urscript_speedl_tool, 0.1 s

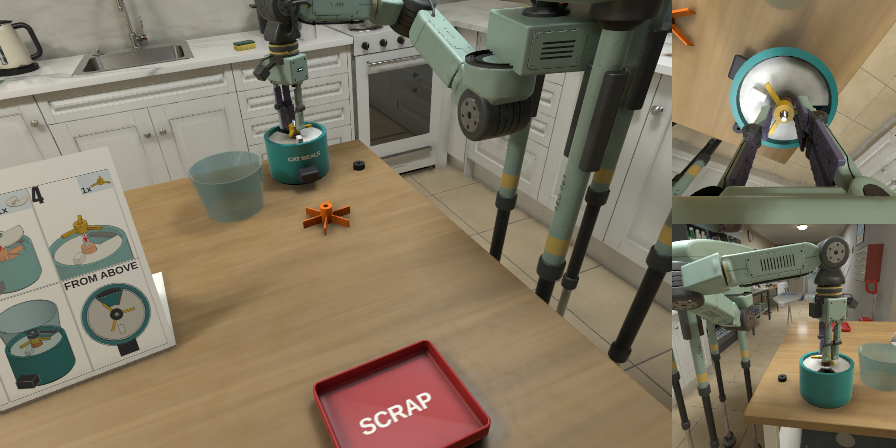R -126 346 954, 0 100 0, -75 0 66, 30. Base. Camera 481, -4 56 83, 100 7 0

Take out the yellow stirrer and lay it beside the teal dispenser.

speedl(in_tool([0.000, 0.000, 0.000, 0.00, 0.00, 0.00]), a=5)
rq_move(221)
set_base([0.000, 0.000, 0.00])
